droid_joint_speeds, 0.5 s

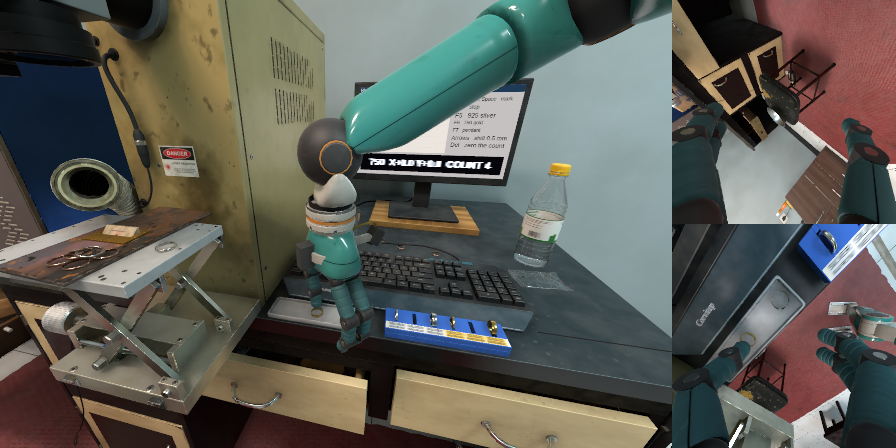R joints 87 61 -98 106 80 -60 -112, 430 -214 783, 1 -1 -100, -100 2 -1, 74, tips 0 -47 145, 12 44 146, -12 44 146. L joints -48 18 -7 98 -14 19 -10, 94 321 613, 82 -8 -57, -41 61 -68, 126, tips 0 75 145, 12 -74 147, -12 -74 147. Torso joints 469. Base. Head -34 23. Camera 184 -53 1055, 76 -52 -39, -57 -82 0

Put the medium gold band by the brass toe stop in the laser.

[0.13, -0.14, -0.08, -0.14, 0.02, -0.10, -0.62, 0.73, 0.000, 0.029, -0.028, 0.000, -0.039, -0.023, 0.000, -0.040, -0.023, 0.00, 0.00, 0.00, 0.00, 0.00, 0.00, 0.00, 0.00, 0.000, 0.000, 0.000, 0.000, 0.000, 0.000, 0.000, 0.000, 0.000, 0.001, 0.000, 0.000, 0.000, 0.00, 0.00]
